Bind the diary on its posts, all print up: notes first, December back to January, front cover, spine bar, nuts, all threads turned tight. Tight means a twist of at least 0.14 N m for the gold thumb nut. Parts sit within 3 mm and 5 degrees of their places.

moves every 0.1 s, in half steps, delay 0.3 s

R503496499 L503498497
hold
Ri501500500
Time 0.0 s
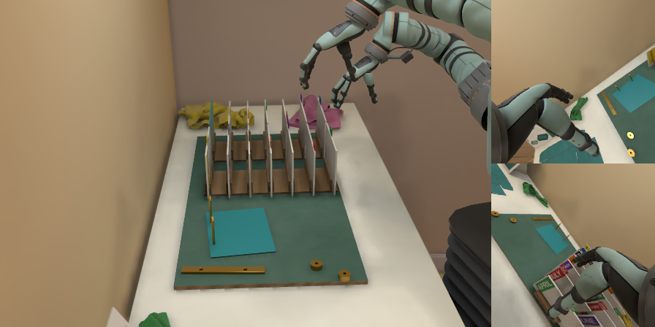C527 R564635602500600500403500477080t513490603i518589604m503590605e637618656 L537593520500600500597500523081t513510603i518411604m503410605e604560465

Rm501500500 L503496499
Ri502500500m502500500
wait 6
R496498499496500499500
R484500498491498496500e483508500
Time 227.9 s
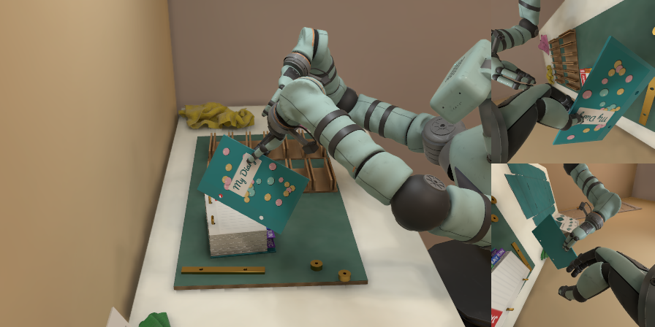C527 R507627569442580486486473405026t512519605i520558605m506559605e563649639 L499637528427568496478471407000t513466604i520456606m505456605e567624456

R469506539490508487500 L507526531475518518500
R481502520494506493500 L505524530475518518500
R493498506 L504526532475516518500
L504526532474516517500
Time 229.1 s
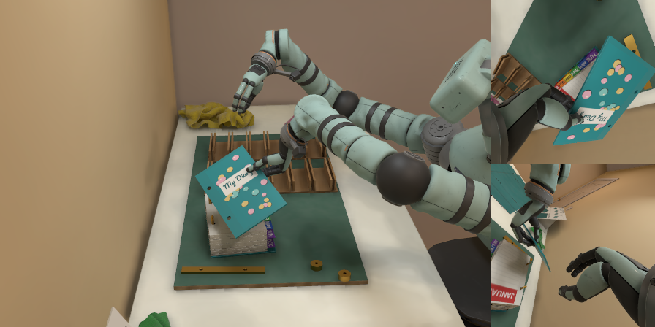C527 R492632587457587476469461413026t512519605i520558605m506559605e564652640 L498656551405532502471416454000t513466604i520456606m505456605e566623477

L503530525475518518500
L503530525475518518500
L504530521475516518500
L504526517479514515500
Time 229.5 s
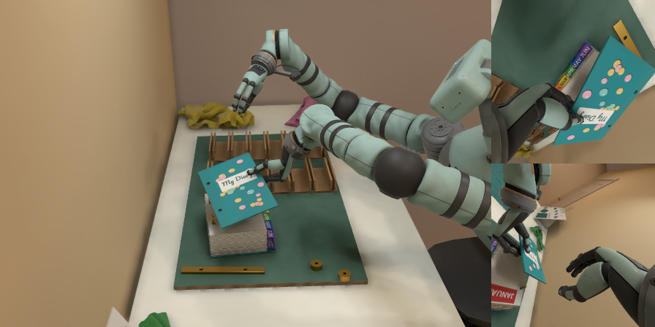C527 R493632587457587476469461413026t512519605i520558605m506559605e564652640 L498662558402520510478406475000t513466604i520456606m505456605e566624485

L503518510485510509500
L503510503491506505500
hold
hold
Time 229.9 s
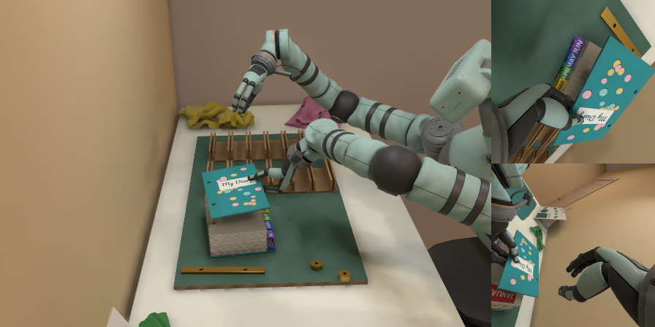C527 R492632587457587476469461413026t512519605i520558605m506559605e564652640 L498669564402510519489401495000t513466604i520456606m505456605e566626491

L503496499
hold
hold
R504496495
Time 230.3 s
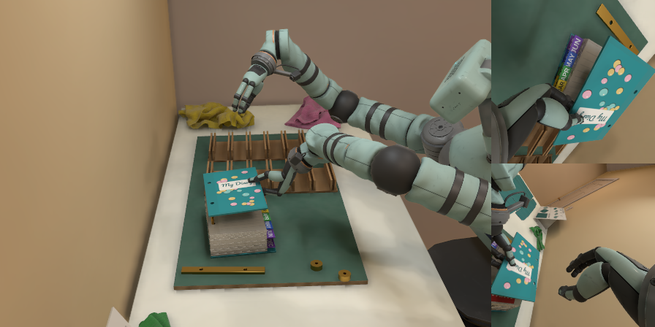C527 R492632587457587476469461413026t512519605i520558605m506559605e564652640 L498671565403509522491400499000t513466604i520456606m505456605e566627492

hold
hold
hold
L503500497500500496500
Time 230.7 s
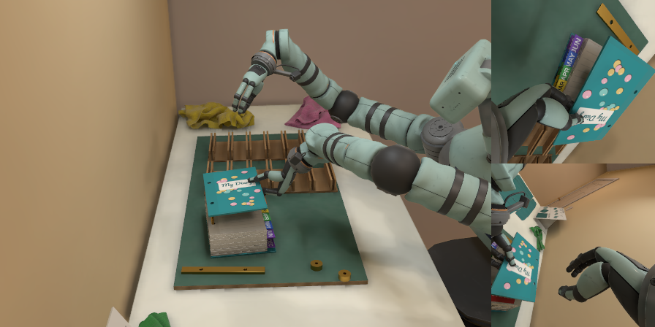C527 R493632587457587476469461413026t512519605i520558605m506559605e564652640 L498671565403509522491400499000t513466604i520456606m505456605e566627492

L503504497500500489500
L503508497500502485500
L501512496500502483500t506464477i493523487
L501512496501500487500
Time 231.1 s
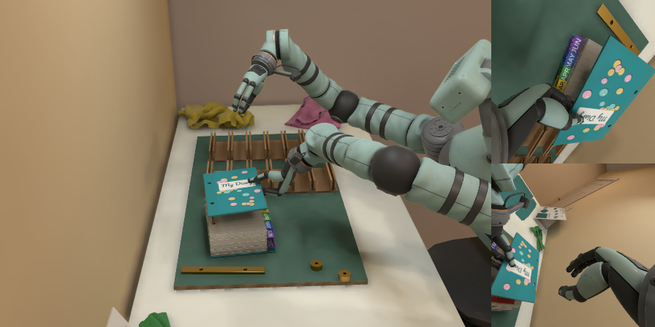C527 R493632587457587476469461413026t512519605i520558605m506559605e564652640 L498671565403510522489401499000t513466604i520456606m505456605e566627492

L501508498
L501508498
L499508497501500498500
L499502497501500492500
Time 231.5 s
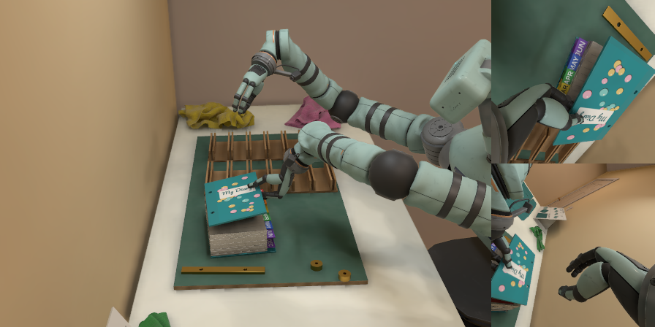C527 R493632587457587476469461413026t512519605i520558605m506559605e564652640 L498675564405521522478402499000t513466604i520456606m505456605e565630492

L499494497501500487500
L501492496502500486500
L503492497503500488500
L503494499500500494500
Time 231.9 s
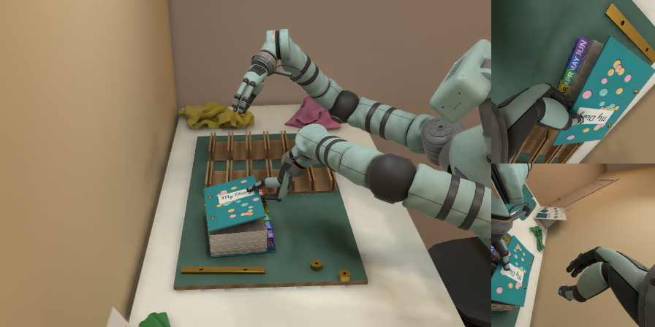C527 R493632587457587476469461413026t512519605i520558605m506559605e564652640 L498677564406524522475403498000t513466604i520456606m505456605e565631492

hold
hold
hold
hold
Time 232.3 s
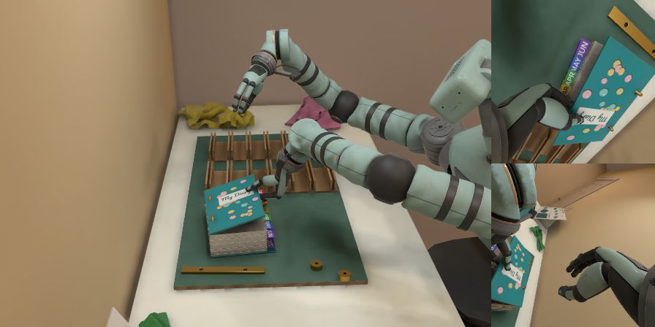C527 R493632587457587476469461413026t512519605i520558605m506559605e564652640 L497677564408532522466406497000t513466604i520456606m505456605e565632493

L504496495
L505494493
hold
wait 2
Rt500497500i499505501m499497498
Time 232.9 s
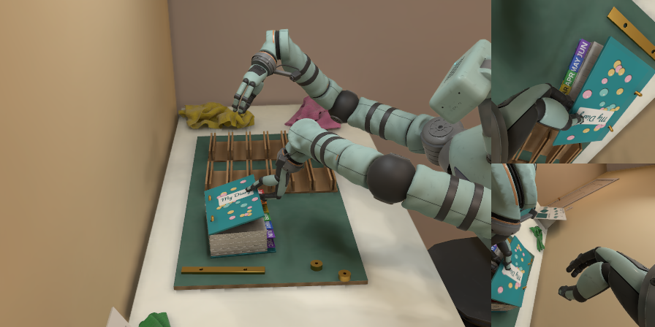C527 R493632587457587476469461413026t512519605i520558605m506559605e564652640 L497677564408532523466406497000t513466604i520456606m505456605e565632493

Rt500488501i498515502m499486488
Rt500478500i497524500m499480474 Li493524486m499514492
Rt501474499i496524498m500484467
Rt501481498i495516497m501491473
Rt500489498m501497485
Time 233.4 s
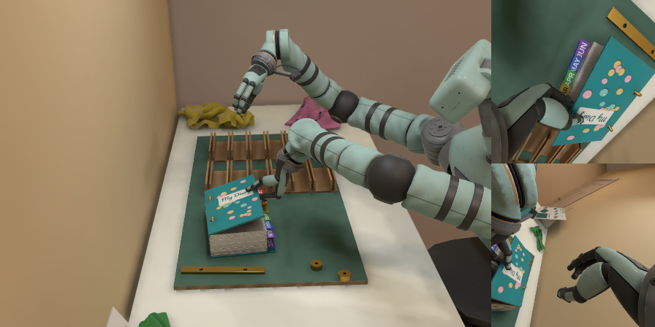C527 R493632587457587476469461413033t512513605i519568607m505549598e564652640 L497676564408532523466406497000t513466604i520456606m505456605e565632493

hold
Rm500500496
Rt500502501i499497501 Lt504471485i495519490m500511494
Rt500508501i499492500 Lt501490496i498507497m500504498
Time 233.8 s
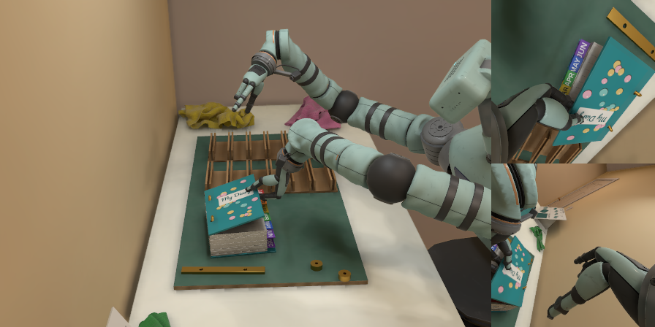C527 R493632587457587476469461413060t513490603i514588604m505536566e564652640 L497676564408532523466406497000t513466604i520456606m504456605e565632493

Rt500511498i499488494m500500499 Lt500501500i500499500m500499500
Rt500512494i500488489 Lt500501500i500499500
Ri500489487 Lt500501500i500498500m500498500
Rt501504495i501490492 Lt500501500i500498500m500498500
Rt496497492i501490497 Lt500505499i500493499m500494499
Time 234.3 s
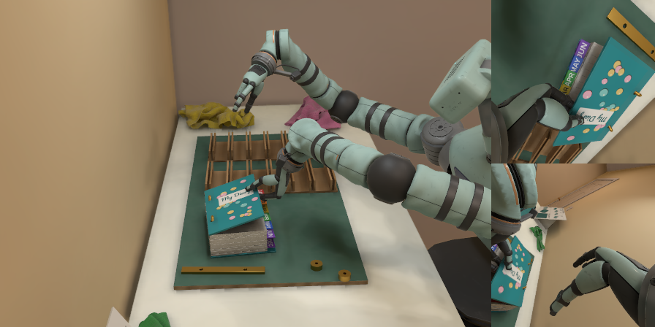C527 R493632587457587476469461413047t512497603i512576602m505536563e564652640 L497676564408532523466406497002t513469605i520455606m504454605e565632493

Ri500498499 Lt500510500i500488499m500489500
Rt499499488i501496500 Lt500510500m500489500
Rt500507492i500498500 Lm501492500
Rt501511495 Li500498500m501495500
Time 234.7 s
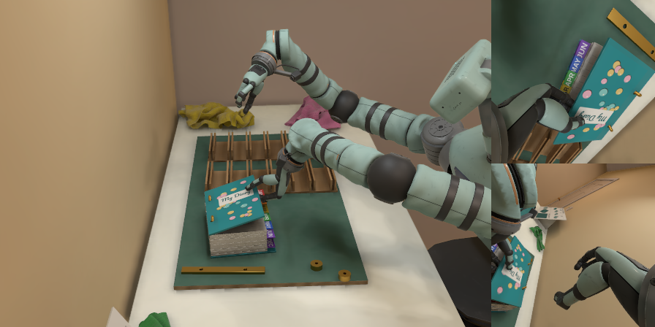C527 R493632587457587476469461413029t514508601i513564592m505536563e564652640 L497676564408532523466406498010t513471604i520450606m505450605e565632493

Rt500503500i500497499 Lm501498500
Rt500507498i502490496m500500498 Lm500501500
Rt500503499i500500499m500500499 Li500501500m500502500
Ri500503501m500500501 Lm500502500
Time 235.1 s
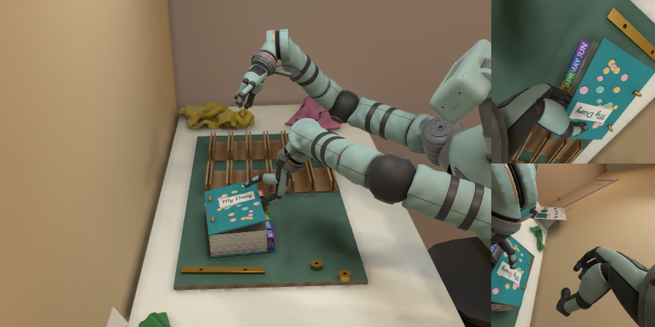C527 R493632587457587476469461413022t513514591i514561592m505536563e564652640 L497676564408532522466406498028t513480605i520441605m505439605e565632493

Ri499505502m500500501
hold
L503494499
hold
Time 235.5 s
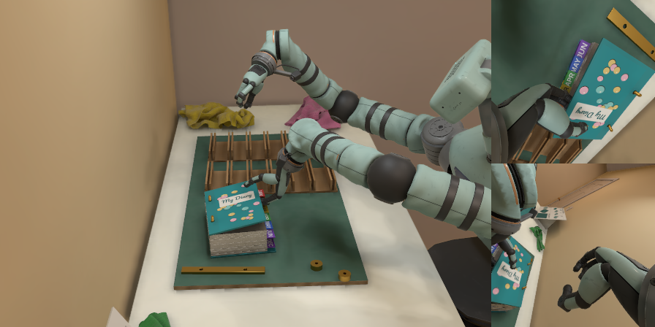C527 R493632587457587476469461413017t513518590i514560591m505536562e564652640 L497676564408532522466406498027t513480605i520441605m505440605e565632493

L507494499
L513494499
L530494501
R503496497 L551494503
R502502484503498499500 L565490500
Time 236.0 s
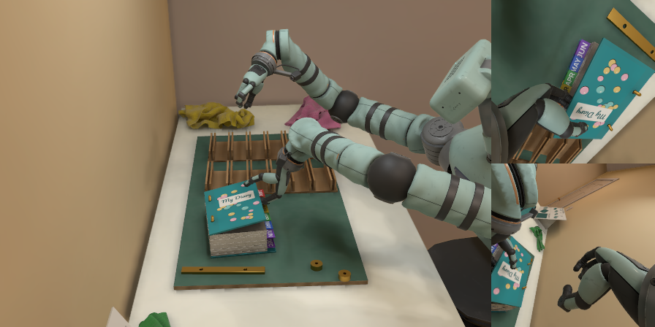C527 R493632587457587476469461413018t513518590i514561591m505536562e564652640 L498676564408532522466406498027t513480605i520441605m506441605e565631493

R499512465506496496500 L569488494503498497500
R493524441509492493500 L558480463511490489500
R491536421512490492500 L545472432516484483500
R489542405513488490500 L533468412519480480500
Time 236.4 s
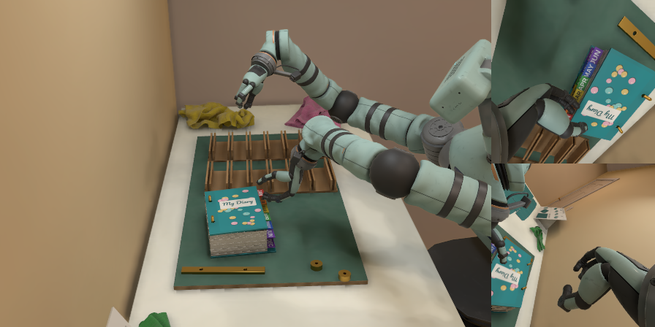C527 R493632586457587476469462413018t513518590i514561591m505536562e564652640 L507675565408532522467406497027t513480605i520441605m506441605e566627490

R490542401513486490500 L527466407522478479500
R491544399515486491500 L523468406520478476500
R490544401515486491500 L518468406520478478500
R490544401513486490500 L515472405520478478500
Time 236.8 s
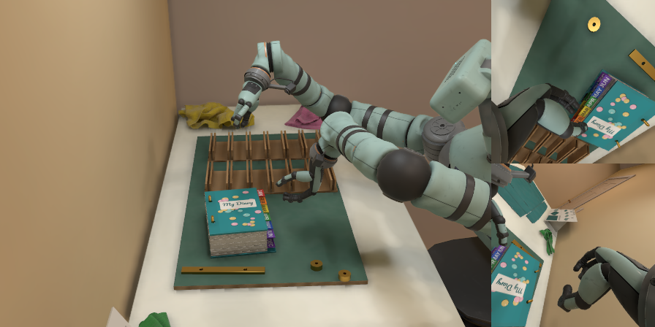C527 R490642567466592482475472407018t513518590i514561591m505536562e554652627 L518670550410540516457412481027t513480605i520441605m506441605e566622469

R490544401515486491500 L513472404522480477500
R490546401515488491500 L511474403522480477500
R491548404512488492500 L507476402520478478500e536512415
R491552415511488494500 L505476401520478478500
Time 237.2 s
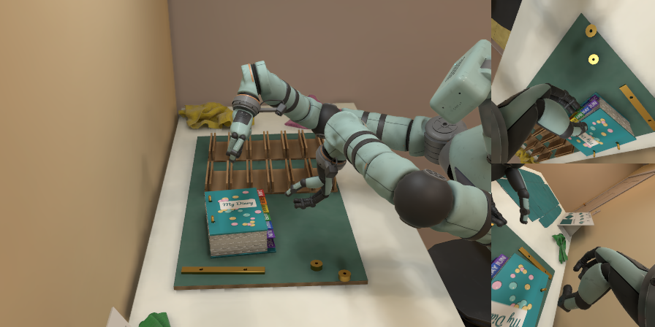C527 R488651548474596488482483403018t513518590i514561591m505536562e548653614 L522665532415551510449422463027t513480605i520441605m506441605e569622453

R491556427509490493500 L505478403522478479500
R492562445509494495500 L504478405522478479500
R493566458506496496500 L504478405520478478500
R493566474503496499500 L503478406520480478500
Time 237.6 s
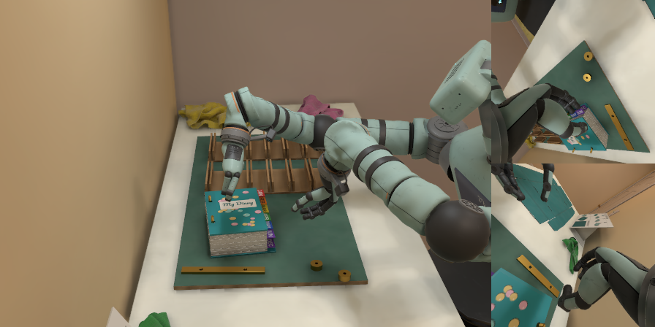C527 R486663528482598496491494401018t513518590i514561591m505536562e544652595 L524660511423563506445439443027t513480605i520441605m506441605e577625434

R493566484 L502480408520480478500
R493566491500498500500 L503482413519480480500
R494564493 L504482422516482483500
R498550495502500501500 L502486442512486487500
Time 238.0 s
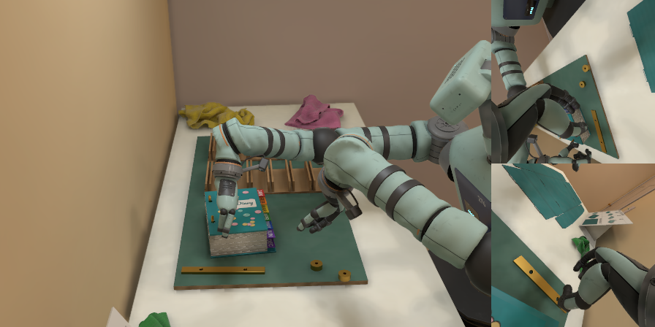C527 R483678518486599500496499400018t513518590i514561591m505536562e544656583 L525656489433574506447459426027t513480605i520441605m506441605e588629419

R499534497 L501490466507492492500
R502516501500500500500 L502494486501496496500
L503496499
hold
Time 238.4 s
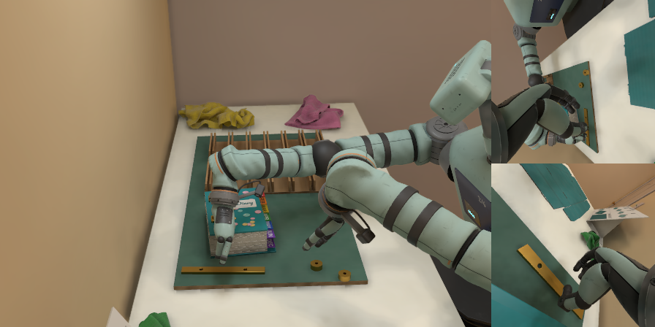C527 R482692515486599501497500400018t513518590i514561591m505536562e544663580 L525654472443582508453476415027t513480605i520441605m506441605e596631413

L503496503500500500500
hold
hold
R503496503 L501498503
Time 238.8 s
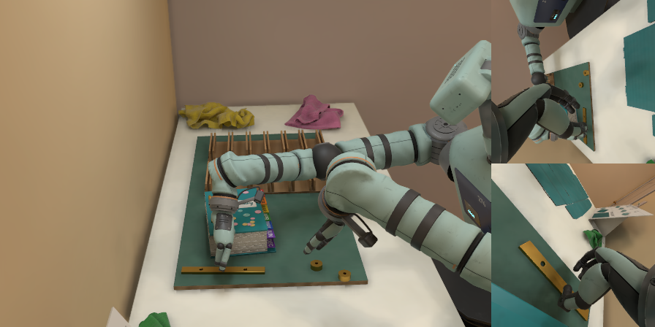C527 R481694515486599501497500400018t513518590i514561591m505536562e545664579 L526653470444582508454478414027t513480605i520441605m506441605e597631412

R504496506 L500498506
hold
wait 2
R504508506
R504520510
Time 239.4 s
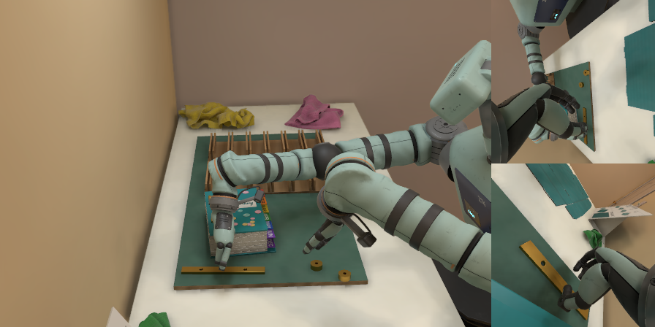C527 R481694516486599501497500400018t513518590i514561591m505536562e545664580 L525653471444583508454478414027t513480605i520441605m506441605e596631412

R504522510
R503520508
R503516503
R504512501
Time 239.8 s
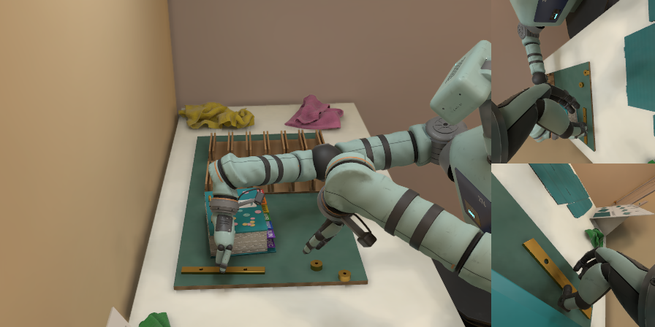C527 R481697516486599501497500400018t513518590i514561591m505536562e545666581 L525653471444582508454478414027t513480605i520441605m506441605e596631412

R504506501
hold
hold
Rt501503500i500498501
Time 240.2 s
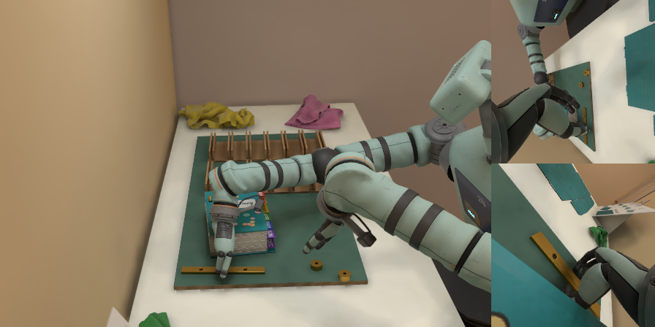C527 R481701517486599501497500400018t513518590i514561591m505536562e545668581 L525653471444582508454478414027t513480605i520441605m506441605e596631412

Rt501505500i500496501
hold
R505500504i500495500
Rt500502500
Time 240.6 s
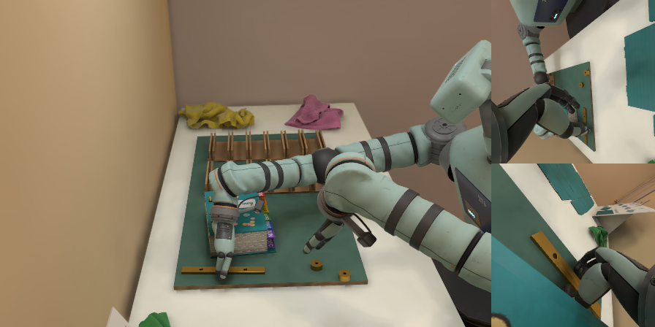C527 R481701517486599500497500400016t514519590i514560591m505536562e545668581 L525653471444582508454478414027t513480605i520441605m506441605e596631412

Ri500495500
Rt500502500
Rt500502500i500495500
Rt500503500
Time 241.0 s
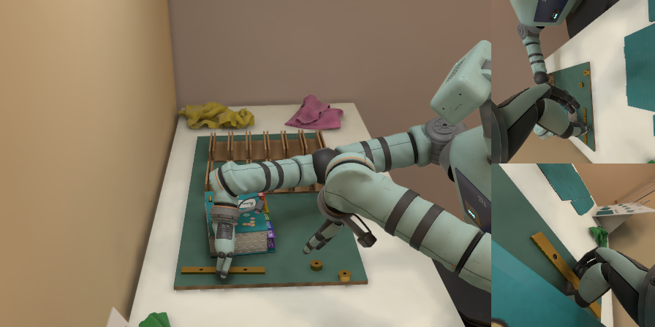C527 R481701517486599500497500400011t514523591i514557591m505536562e545668581 L525653470444582508454478414027t513480605i520441605m506441605e596631412

Rt500499500i500499500
Rt501505497i501494497m500500499
Rt501512494i502488494m500500497
Rt502517491i503483491
Rm500500497
Rt502517491i503483491m500500497
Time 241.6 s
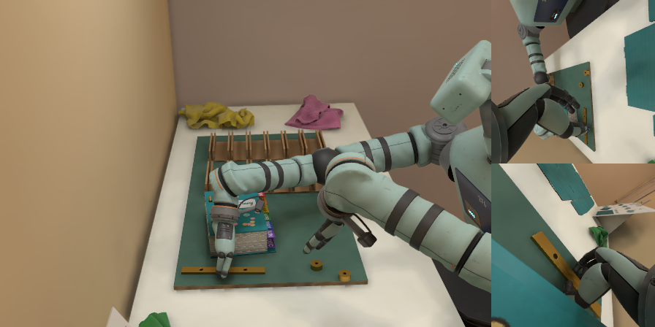C527 R481701517486599501497500400007t514525590i515554591m505536562e545668581 L525653471444582508454478414027t513480605i520441605m506441605e596631412

hold
Rm500500497
hold
R501498503
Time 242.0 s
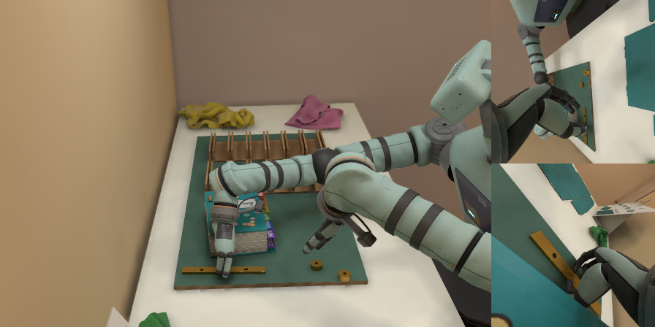C527 R481701517486599501496500400006t516526590i517553591m505536558e545668581 L525653471444582508454478414027t513480605i520441605m506441605e596631412

R501488503m500500498
R504474501
R504456501t501514493i502486493m500500498
R506440502t501509495i501490495m500501498
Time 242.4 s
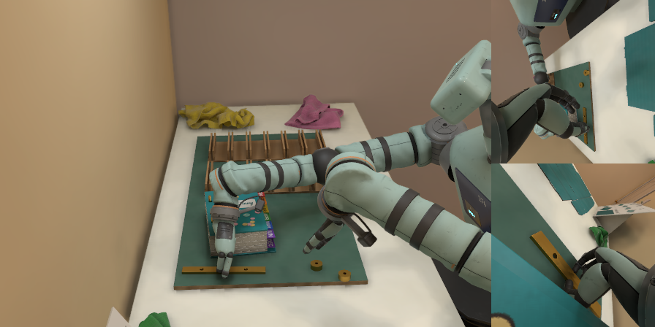C527 R481701517486599501497500400006t515526590i516553591m505536556e545668581 L525653471444582508454478414027t513480605i520441605m506441605e596631412

R506424502
R505416504t501511494i500489494m500501499
R503416510500506500500t501514493i502487493
R500424515500514500500t501516492i503486492
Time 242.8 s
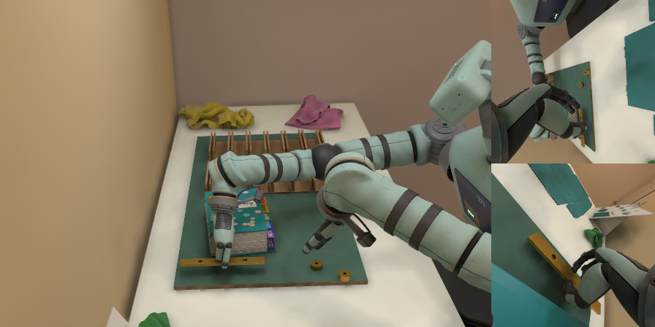C527 R481693517486599501497500400006t515526591i517553592m505537553e544664581 L525653471444582508454478414027t513480605i520441605m506441605e596631412

R499452523500524500500t501517491i503484491
R498480532500532500500t502518490i502483490
R496496537500536500500t502519490i501482489
R496496537500538500500t503519490
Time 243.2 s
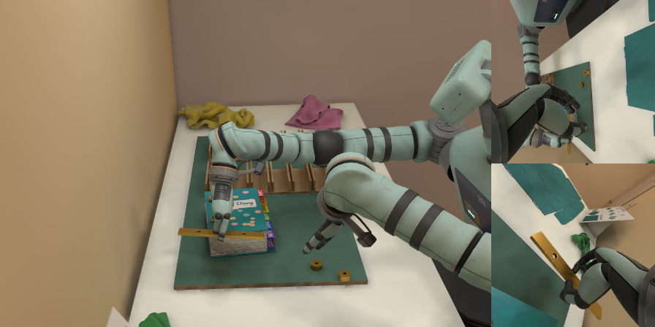C527 R481676518486599501492500400007t515525590i516553591m505538552e544654580 L525653471444582508454478414027t513480605i520441605m506441605e596631412

R496496537500536500500e501500539
R497496535500536500500
R497496535500536500500
R496496537500536500500
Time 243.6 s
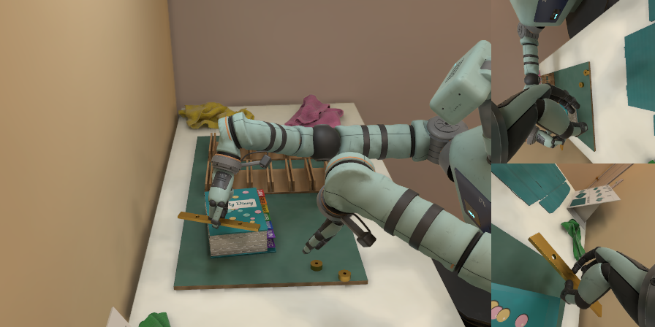C527 R480674525487599505466501406007t515526591i516553592m505538552e544656590 L525653471444582508454478414027t513480605i520441605m506441605e596631412

R494496536500536500500
R495496535500536500500
R497496535500538500500
R497496535500538500500
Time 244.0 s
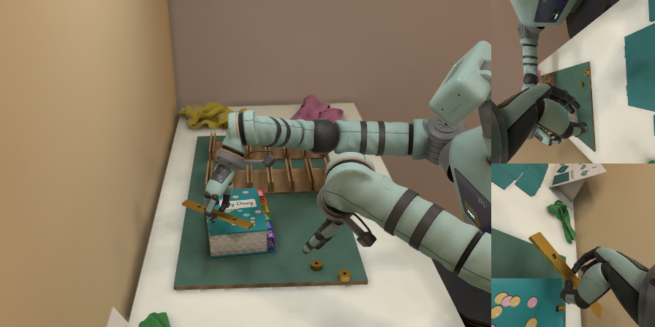C527 R478674533489599509441500419007t515526591i516553592m505538552e544655598 L525653471444582508454478414027t513480605i520441605m506441605e596631412

R494496536500536500500
R495496535500536500500
R495494535500536500500
R495496535502536501500
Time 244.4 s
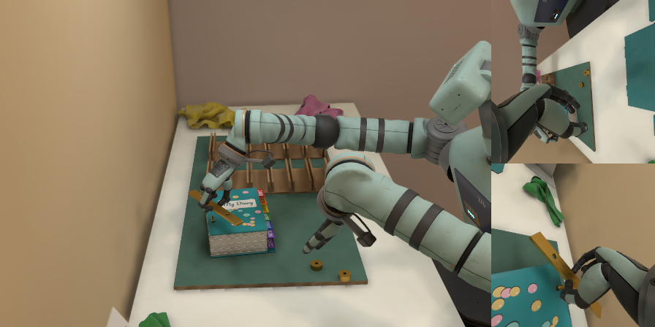C527 R476674541492599511421500439007t515526591i516553592m505538552e545653603 L525653471444582508454478414027t513480605i520441605m506441605e596631412

R495496535502536501500
R497496535500536500500
R496500531500530500500
R497504523500522500500
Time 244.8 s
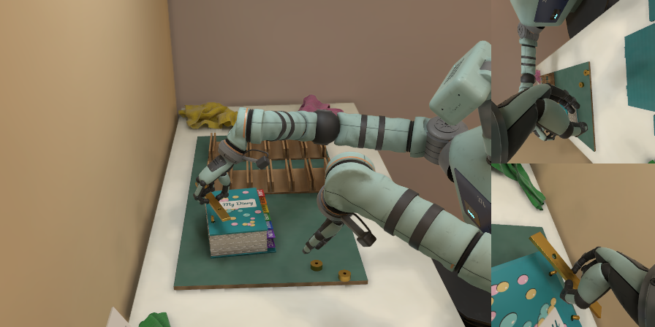C527 R474674549496599514406501466007t515526591i516553592m505538552e546651605 L525653471444582508454478414027t513480605i520441605m506441605e596631412

R501510513500512500500
R503514503
R504510501
hold
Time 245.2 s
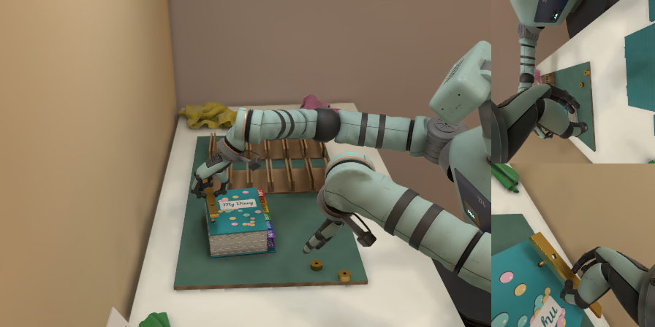C527 R473675555498599514401501485007t515526591i516553592m505538552e546650606 L525653471444582508454478414027t513480605i520441605m506441605e596631412

hold
hold
hold
R503496499
